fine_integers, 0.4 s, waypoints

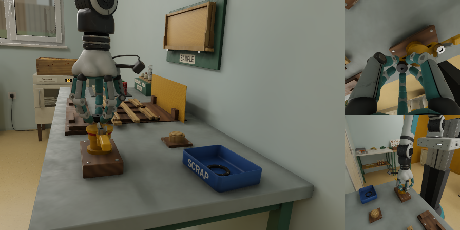R 494 145 100, 0 0 -100, -100 -2 0, 35, tips 0 -25 147, 24 -8 146, 15 20 147, -15 21 147, -24 -8 147. Base. Camera 371 -467 257, 45 86 -24, 89 -45 6
49393,14545,9956,22388,-21990,19,3473,0,-2539,14678,2433,-820,14609,1509,2029,14662,-1469,2075,14663,-2426,-807,14680,0,0,0

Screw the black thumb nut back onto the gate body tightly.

49355,14629,9965,21814,-22524,17,2186,0,-1927,14679,1480,-521,14684,1180,1603,14666,-1069,1475,14663,-1848,-593,14687,-36,-44,0
